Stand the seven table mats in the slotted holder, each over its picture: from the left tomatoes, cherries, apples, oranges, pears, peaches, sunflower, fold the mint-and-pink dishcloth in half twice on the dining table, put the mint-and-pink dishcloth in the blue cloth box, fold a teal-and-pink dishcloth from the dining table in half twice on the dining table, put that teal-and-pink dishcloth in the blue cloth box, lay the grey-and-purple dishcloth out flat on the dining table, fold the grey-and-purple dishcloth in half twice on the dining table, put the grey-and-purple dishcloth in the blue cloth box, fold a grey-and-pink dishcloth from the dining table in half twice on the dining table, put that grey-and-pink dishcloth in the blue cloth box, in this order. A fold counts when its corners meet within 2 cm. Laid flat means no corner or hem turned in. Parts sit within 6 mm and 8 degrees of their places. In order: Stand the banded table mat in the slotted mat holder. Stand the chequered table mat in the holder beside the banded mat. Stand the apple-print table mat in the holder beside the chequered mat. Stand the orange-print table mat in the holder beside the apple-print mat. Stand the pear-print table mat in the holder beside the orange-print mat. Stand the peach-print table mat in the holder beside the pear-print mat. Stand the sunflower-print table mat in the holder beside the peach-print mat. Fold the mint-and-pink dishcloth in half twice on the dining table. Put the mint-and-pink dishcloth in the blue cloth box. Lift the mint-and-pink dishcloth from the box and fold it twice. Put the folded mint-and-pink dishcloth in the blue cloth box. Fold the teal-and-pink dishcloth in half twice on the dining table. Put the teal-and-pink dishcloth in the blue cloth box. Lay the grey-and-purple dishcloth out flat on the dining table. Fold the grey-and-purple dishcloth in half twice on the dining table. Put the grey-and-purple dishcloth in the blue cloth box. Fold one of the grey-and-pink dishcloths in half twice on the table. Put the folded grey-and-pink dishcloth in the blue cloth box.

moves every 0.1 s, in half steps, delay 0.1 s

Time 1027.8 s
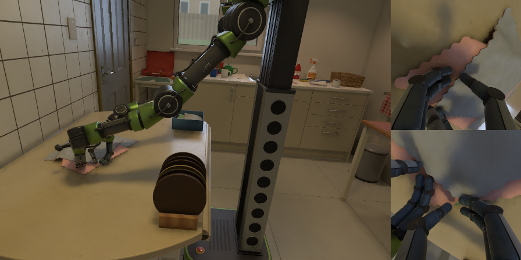C521 R401636488488590458569538562013t500484646i512514646m488515647e491557557 L380637487479591535453459578013t500516645i512485647m488485646e478557465

R512502503
R518502504i500504502 Li500496501
R520500504i500505502
R522502505i500506502 Lm500495503
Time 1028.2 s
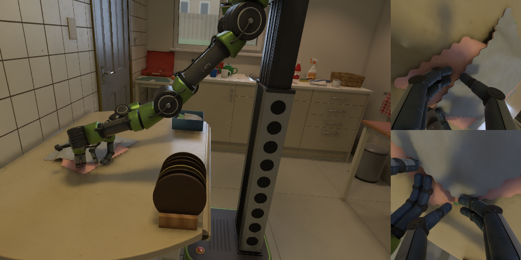C521 R403636488488590458569538562013t500484646i512513646m488515647e494560558 L380637487479591535453459578013t500516645i512485646m488485646e478557465

R522502505i500507502
R524502505
R525502507i500507503 Li500497502
R526502505i500508503 Lm500495502
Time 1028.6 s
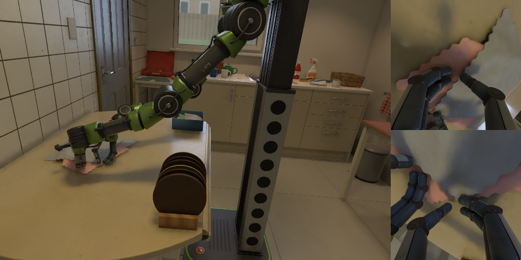C521 R406636489488590458569538562013t500484646i512513646m488515647e498563559 L380637487479591535453459578013t500516645i512485647m488485647e478557465

R526502505
R524504505i500508502
R523504507i500508502 Li500497501
R521504507 Lm500495501
